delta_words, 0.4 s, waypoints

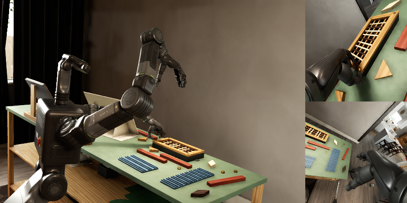R 86 209 1503, 0 100 0, 91 0 42, 96, tips 15 -12 123, 21 106 124, 4 106 125, -13 107 122, -28 104 102. L 72 653 2124, 6 100 1, -97 6 -22, 20, tips 19 -21 111, 18 -68 108, 6 -44 74, -10 -41 66, -21 -39 60. Base. Camera 1572, 1 19 98, 100 -7 0

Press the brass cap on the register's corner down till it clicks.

R right 1 down 1 away 1 tipaway 0t500500500 L left 6 down 14 near 1 tipleft 2 close 5t498495495i500500500m500500500r500500500l500500500 B500500500
